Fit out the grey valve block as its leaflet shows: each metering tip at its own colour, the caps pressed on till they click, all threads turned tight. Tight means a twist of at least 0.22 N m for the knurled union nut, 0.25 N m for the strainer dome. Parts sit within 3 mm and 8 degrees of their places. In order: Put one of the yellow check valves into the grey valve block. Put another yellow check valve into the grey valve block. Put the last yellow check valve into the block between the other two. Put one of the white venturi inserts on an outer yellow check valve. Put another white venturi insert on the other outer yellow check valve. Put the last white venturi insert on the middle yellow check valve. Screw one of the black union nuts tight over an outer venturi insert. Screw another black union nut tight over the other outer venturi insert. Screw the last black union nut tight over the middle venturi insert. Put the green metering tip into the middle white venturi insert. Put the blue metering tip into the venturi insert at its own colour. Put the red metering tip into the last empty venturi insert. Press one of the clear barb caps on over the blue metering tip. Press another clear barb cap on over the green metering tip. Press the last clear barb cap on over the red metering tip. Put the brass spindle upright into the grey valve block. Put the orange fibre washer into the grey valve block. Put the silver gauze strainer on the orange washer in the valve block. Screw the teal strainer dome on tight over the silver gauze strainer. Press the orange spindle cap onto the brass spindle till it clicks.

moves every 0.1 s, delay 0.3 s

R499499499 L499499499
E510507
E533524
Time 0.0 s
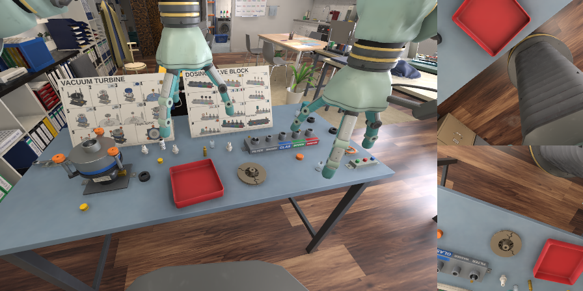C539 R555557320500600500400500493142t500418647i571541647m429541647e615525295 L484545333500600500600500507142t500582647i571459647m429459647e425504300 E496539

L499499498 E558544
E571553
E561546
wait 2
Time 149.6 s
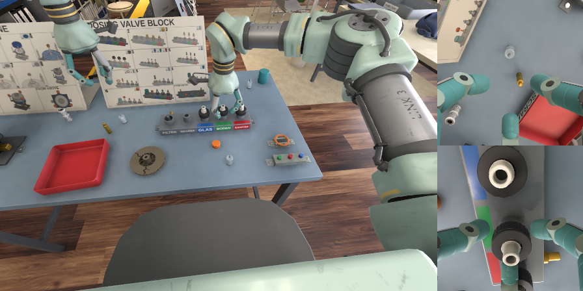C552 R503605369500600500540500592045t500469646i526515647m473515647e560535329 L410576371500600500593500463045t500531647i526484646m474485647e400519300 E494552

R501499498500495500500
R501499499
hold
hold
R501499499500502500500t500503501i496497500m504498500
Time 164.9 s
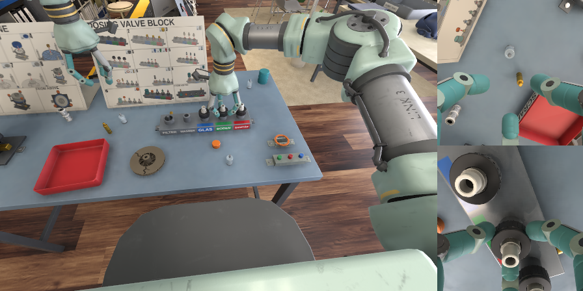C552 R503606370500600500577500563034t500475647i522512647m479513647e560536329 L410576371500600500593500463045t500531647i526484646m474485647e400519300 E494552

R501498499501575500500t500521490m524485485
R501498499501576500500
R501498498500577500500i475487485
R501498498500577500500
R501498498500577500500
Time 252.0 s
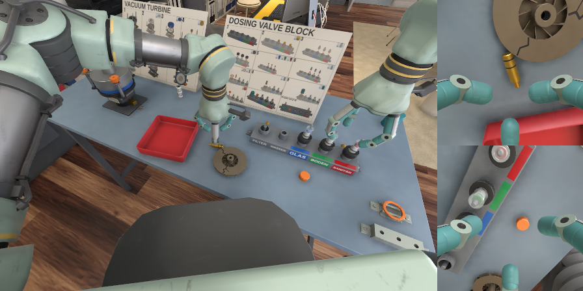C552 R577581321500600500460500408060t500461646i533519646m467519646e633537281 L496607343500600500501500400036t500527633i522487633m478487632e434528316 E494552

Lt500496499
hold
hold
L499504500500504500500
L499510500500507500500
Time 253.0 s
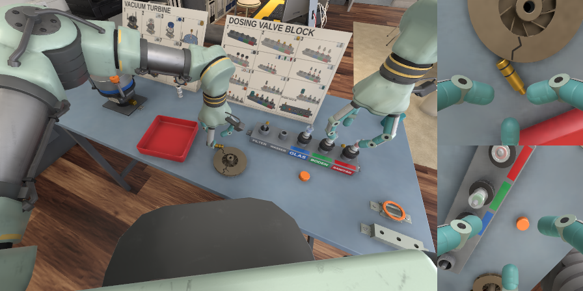C552 R577581321500600500460500408060t500461646i533519646m467519646e633537281 L496613343500600500475500403034t500525633i521488633m478488633e435531317 E494552

L500513499
L499509499
L499506499
L499503499
hold
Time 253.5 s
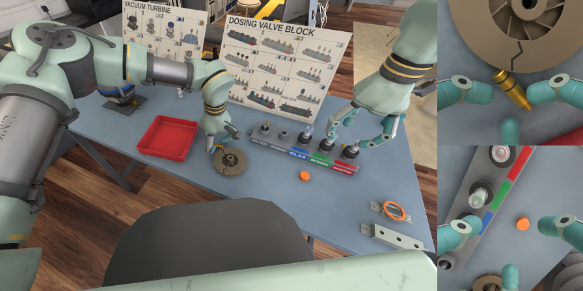C552 R577581321500600500460500408060t500461646i533519646m467519646e633537281 L496621344500600500470500405034t500525633i521488633m478488633e435536318 E494552

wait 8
L499499499
L499500499
hold
L500501499
L500501499
hold
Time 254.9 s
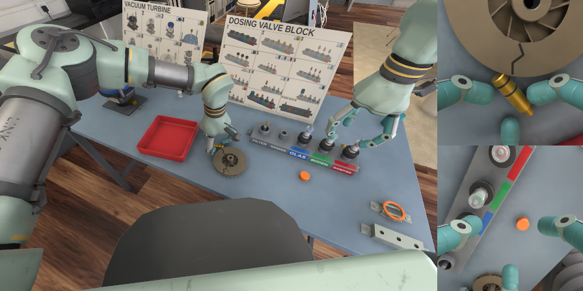C552 R577581321500600500460500408060t500461646i533519646m467519646e633537281 L496622344500600500470500405034t500525633i521488633m478488633e436538318 E494552

hold
L499499499
hold
hold
Lt500492500i493504500m507504500
Lt500488500i490506500m510506500
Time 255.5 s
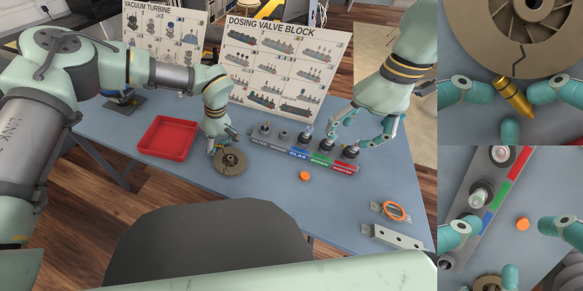C552 R577581321500600500460500408060t500461646i533519646m467519646e633537281 L496623344500600500470500405034t500525633i521488633m478488633e436538318 E494552

Lt500495500i495503500m505503500
Lt500499499i497502498m503502498
L499499499t500499498i497502497m503502497
L499500499t500498498
Lt500497498
L499500499t500497499i499501500m502502500
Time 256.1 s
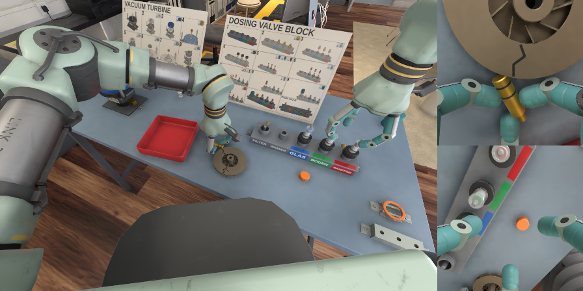C552 R577581321500600500460500408060t500461646i533519646m467519646e633537281 L496623344500600500470500405019t500518633i515491633m485491633e436538318 E494552

L499500499t500498499m501501500
hold
L499501499m501502499
hold
L499500499
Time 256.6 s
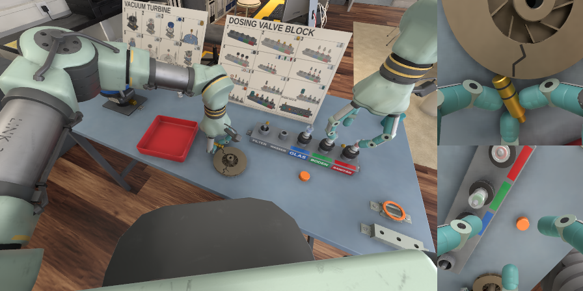C552 R577581321500600500460500408060t500461646i533519646m467519646e633537281 L496623344500600500470500405016t500517632i513492632m487492632e436538318 E494552

Lt500498499i499502499
Lt500497499i498503499m502503499
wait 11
L499497499i500503500m501503499
L499495498
L499492498
L499488498i500501499m500502499
L500484499
L500482499
L500480500500494499500
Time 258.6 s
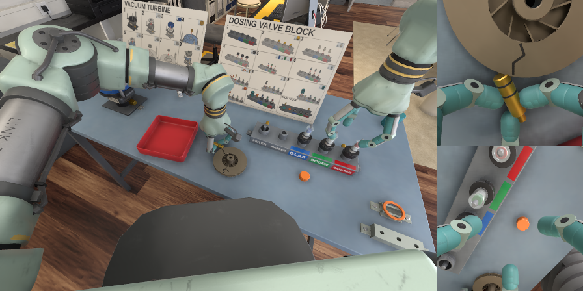C552 R577581321500600500460500408060t500461646i533519646m467519646e633537281 L496622344500600500470500405016t500518632i513493632m487493632e436538318 E494552

L500480502500487499500
L500481504501477500500
L501484507501468500500
L502488509500458500500
L502491511500451500500
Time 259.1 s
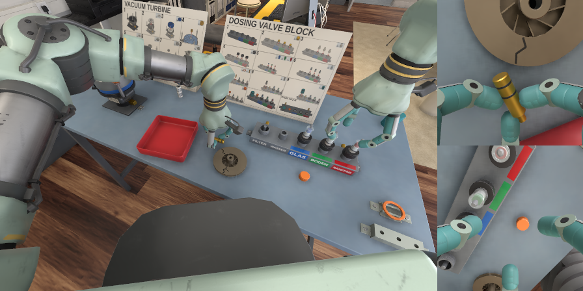C552 R577581321500600500460500408060t500461646i533519646m467519646e633537281 L497616345500600500477500403016t500518632i513492632m486492632e435534317 E494552

L502494511500447500500t500496498i499502500
L502496511500445500500i499503499m501503499
L503498512500444500500m502503499
L503499512500443500500
L503499512501443500500
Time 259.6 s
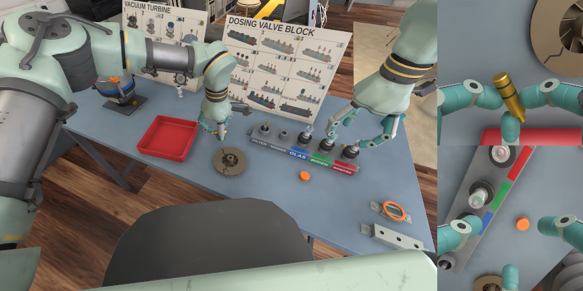C552 R577581321500600500460500408060t500461646i533519646m467519646e633537281 L497612349500600500535500406016t500517632i513492632m486492632e437533317 E494552

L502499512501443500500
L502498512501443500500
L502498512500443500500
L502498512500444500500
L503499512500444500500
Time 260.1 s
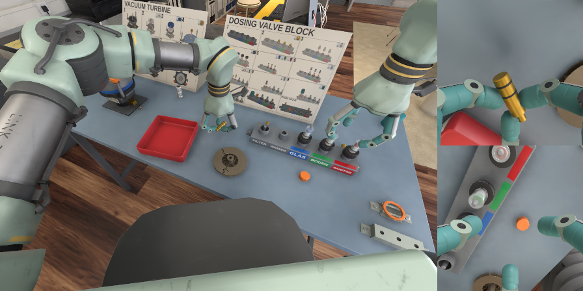C552 R577581321500600500460500408060t500461646i533519646m467519646e633537281 L499612354499600500590501456016t500517632i513493632m487493632e440535318 E494552

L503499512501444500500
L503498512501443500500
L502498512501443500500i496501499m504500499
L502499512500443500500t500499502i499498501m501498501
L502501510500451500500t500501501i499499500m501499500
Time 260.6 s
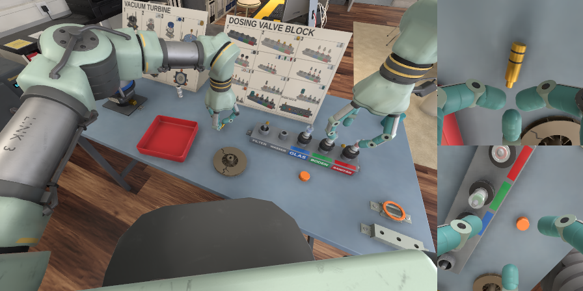C552 R577581321500600500460500408060t500461646i533519646m467519646e633537281 L500612359499600500595501530011t500514631i513495631m488495631e444538318 E494552

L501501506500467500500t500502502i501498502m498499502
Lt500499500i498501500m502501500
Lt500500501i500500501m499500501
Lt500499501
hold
